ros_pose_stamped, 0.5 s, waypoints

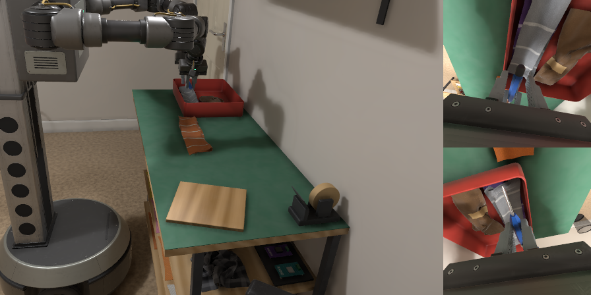R 540 111 129, -2 42 -91, -100 -5 0, 16. L 538 165 128, 1 -29 -96, 100 5 0, 34. Base. Camera 327 -1428 608, 21 87 -44, 98 -20 8
right_pose: {position: {x: 0.5401, y: 0.1114, z: 0.1287}, orientation: {x: -0.707, y: 0.673, z: 0.156, w: 0.150}}
right_gripper: {position: 0.0164}
left_pose: {position: {x: 0.5376, y: 0.1647, z: 0.1281}, orientation: {x: 0.682, y: 0.717, z: -0.101, w: 0.104}}
left_gripper: {position: 0.0343}
base: {forward: 0.0000, left: 0.0000, turn_left: 0.000}

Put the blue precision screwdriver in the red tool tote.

right_pose: {position: {x: 0.5400, y: 0.1117, z: 0.1288}, orientation: {x: -0.707, y: 0.673, z: 0.156, w: 0.150}}
right_gripper: {position: 0.0089}
left_pose: {position: {x: 0.5374, y: 0.1643, z: 0.1253}, orientation: {x: 0.681, y: 0.716, z: -0.103, w: 0.109}}
left_gripper: {position: 0.0313}
